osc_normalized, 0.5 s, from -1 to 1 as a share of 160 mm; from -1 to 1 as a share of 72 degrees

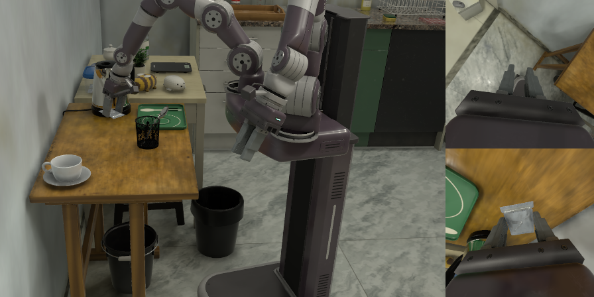R 458 -455 838, 20 -17 -97, 78 62 5, 55. L 274 344 1013, 45 3 -89, 24 -97 9, 25. Base. Camera 696 1346 1512, -32 -85 -41, -94 33 4

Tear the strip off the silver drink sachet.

[0.055, 0.720, 0.355, 0.053, -0.257, -0.085, -0.15, 0.445, -0.480, 0.124, -0.069, -0.051, -0.169, 0.48, 0.000, 0.000, 0.000]
